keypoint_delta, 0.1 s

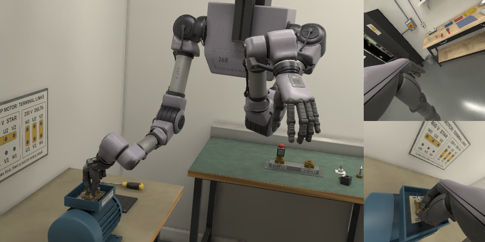R -264 658 1454, 0 100 0, -65 0 76, 9, tips 15 37 124, 21 55 124, 5 67 127, -12 43 56, -28 40 51. L 271 284 1053, 0 100 0, -24 0 97, 96, tips 15 12 123, 26 -105 124, 5 -106 125, -16 -106 122, -40 -102 103. Base. Camera 883, 2 26 97, 100 -7 0

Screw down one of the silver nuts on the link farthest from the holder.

R500501501512499507489500492t500497500i500503501m500494498r500499505l501498505 L500500500
